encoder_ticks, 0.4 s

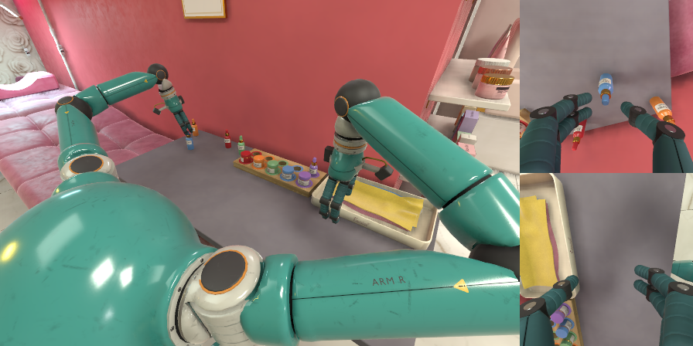R joints 130 93 -58 122 115 -106 -116, 426 -261 143, 9 -1 -100, -100 0 -9, 79, tips 0 -49 146, 12 47 146, -12 47 147. L joints 124 105 -75 88 -73 87 79, 553 468 100, 24 -11 -97, 42 91 0, 40, tips 0 29 146, 12 -28 146, -12 -28 147. Torso joints 252. Base. Camera -10 -379 503, 65 52 -55, 61 -79 -2
3527,3105,1387,3431,3355,845,728,79,0,-49,146,12,47,146,-12,47,147,3458,3241,1194,3046,1213,3037,2942,40,0,29,146,12,-28,146,-12,-28,147,252,0,0,2048

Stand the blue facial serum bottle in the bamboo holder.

3527,3104,1386,3431,3355,844,728,79,0,-48,146,12,48,146,-12,47,147,3406,3254,1174,3080,1214,2961,2943,41,0,30,146,12,-28,146,-12,-28,147,252,0,0,2048
